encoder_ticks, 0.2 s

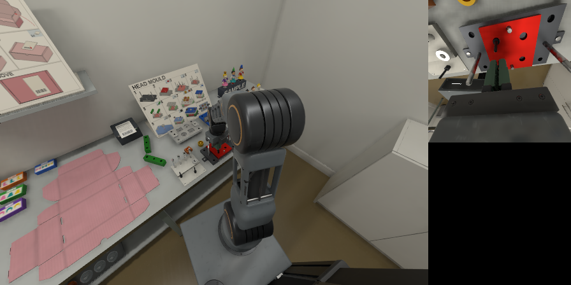R joints 14 8 124 0 48 -27, 403 -83 71, 0 0 -100, 23 -97 0, 4. Torso joints 367. Base. Head -27 49. Camera 9 131 611, 58 -30 -76, -45 -89 0
2203,2137,3459,2048,2595,1739,4,367,0,0,2048,1743,2607

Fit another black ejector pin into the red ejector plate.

2203,2143,3463,2048,2585,1740,0,367,0,0,2048,1743,2607
